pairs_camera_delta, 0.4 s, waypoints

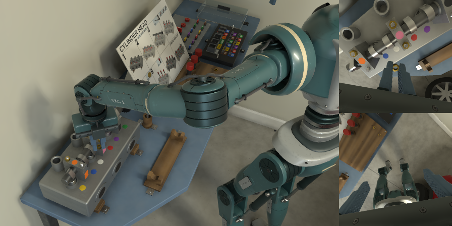R 404 -398 1158, -7 69 72, 88 -29 37, 110. L -200 90 947, -6 69 72, 93 -21 29, 12. Base. Camera 942, 7 -69 -72

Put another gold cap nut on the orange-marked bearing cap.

R: position x=+0 y=+0 z=+0 | L: position x=-39 y=+26 z=-36 rotation rx=+0.9 ry=-9.9 rz=-9.9 grip=-12 | base forward=+0 left=+0 turn_left=+0.0
